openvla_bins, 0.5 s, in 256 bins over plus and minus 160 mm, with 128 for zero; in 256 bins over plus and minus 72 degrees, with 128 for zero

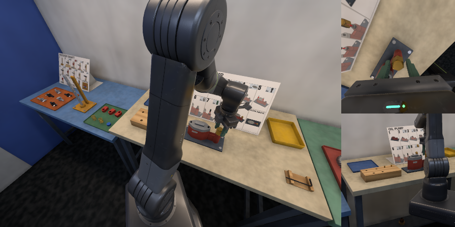R 245 84 652, -1 72 69, 25 67 -70, 44. Camera 1477, 0 -72 -69

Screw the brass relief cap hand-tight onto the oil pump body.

128 128 128 128 126 125 9
